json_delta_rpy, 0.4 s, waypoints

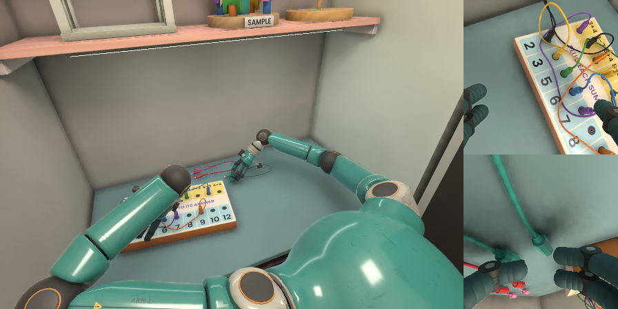R 691 -98 24, 16 66 -73, -88 43 20, 22, tips 0 -20 129, 12 19 131, -12 19 131. L 493 307 175, 51 24 -83, 67 -72 21, 107, tips 0 63 146, 12 -62 147, -12 -61 147. Base. Camera -77 373 716, 72 -44 -54, -55 -84 -4

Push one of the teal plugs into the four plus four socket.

{"right": {"position": {"x": -3.0, "y": 1.0, "z": -7.8}, "rotation": {"roll": 0.1, "pitch": 0.1, "yaw": 0.1}, "thumb": {"thumb_x": 0.0, "thumb_y": 0.7, "thumb_z": -0.6}, "index": {"index_x": 0.0, "index_y": 0.2, "index_z": 0.1}, "middle": {"middle_x": 0.0, "middle_y": 0.2, "middle_z": 0.1}}, "left": {"position": {"x": 0.2, "y": 0.1, "z": -0.1}, "thumb": {"thumb_x": 0.0, "thumb_y": -0.7, "thumb_z": -0.7}, "index": {"index_x": 0.0, "index_y": -0.4, "index_z": -0.1}, "middle": {"middle_x": 0.0, "middle_y": -0.4, "middle_z": -0.1}}}
